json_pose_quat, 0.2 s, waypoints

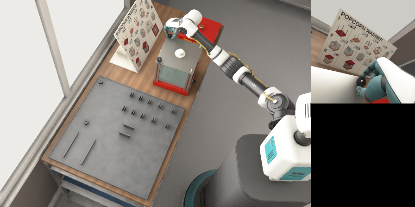R 469 -738 235, 1 -1 -100, 78 -63 2, 13, tips 15 29 124, 15 69 125, 7 45 64, -10 42 57, -22 41 52. Base. Camera 641 518 1583, -6 -51 -86, -100 -1 8
{"arm": {"position": [0.469, -0.738, 0.235], "rotation": [0.008, 0.902, 0.432, 0.002], "gripper": 0.013, "thumb": [0.015, 0.029, 0.124], "index": [0.015, 0.069, 0.125], "middle": [0.007, 0.045, 0.064], "ring": [-0.010, 0.042, 0.057], "little": [-0.022, 0.041, 0.052]}, "base": [0.000, 0.000, 0.000]}

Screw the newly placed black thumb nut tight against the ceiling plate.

{"arm": {"gripper": 0.015, "thumb": [0.004, 0.029, 0.124], "index": [0.025, 0.069, 0.125], "middle": [0.007, 0.045, 0.066], "ring": [-0.010, 0.041, 0.059], "little": [-0.022, 0.041, 0.053]}}
